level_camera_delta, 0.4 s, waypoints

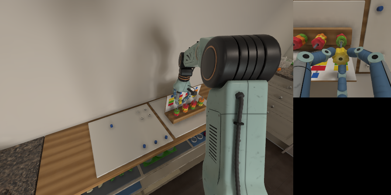R 194 481 556, 0 100 -1, -100 0 6, 28, tips 0 -23 146, 17 10 146, -21 12 146. Base. Head -27 39. Camera 662, 0 63 77, 100 0 0

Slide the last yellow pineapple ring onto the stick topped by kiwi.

R500510500500500500485t500506498i498500499m507491496 B500500500
